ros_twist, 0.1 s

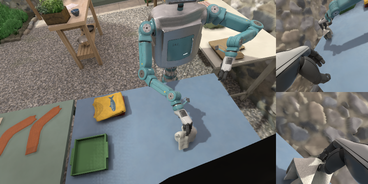R 719 -190 144, 57 0 -82, 82 1 57, 4, tips 5 29 124, 21 45 124, 1 51 128. L 440 162 202, 4 -2 -100, -83 56 -5, 36, tips 15 -21 124, 21 -72 125, 4 -73 125. Base. Camera 948 -444 938, -60 4 -80, 23 97 -12

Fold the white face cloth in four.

right_twist: {linear: {x: -0.080, y: -0.001, z: -0.046}, angular: {x: -0.05, y: -0.06, z: 0.00}}
right_gripper: {position: 0.000}
right_thumb: {thumb_x: 0.000, thumb_y: 0.000, thumb_z: 0.000}
right_index: {index_x: 0.000, index_y: 0.000, index_z: 0.000}
right_middle: {middle_x: 0.000, middle_y: 0.000, middle_z: 0.000}
left_twist: {linear: {x: 0.000, y: 0.000, z: 0.000}, angular: {x: 0.00, y: 0.00, z: 0.00}}
left_gripper: {position: 0.036}
left_thumb: {thumb_x: 0.000, thumb_y: 0.000, thumb_z: 0.000}
left_index: {index_x: 0.000, index_y: 0.000, index_z: 0.000}
left_middle: {middle_x: 0.000, middle_y: 0.000, middle_z: 0.000}
cmd_vel: {linear: {x: 0.000, y: 0.000}, angular: {z: 0.00}}
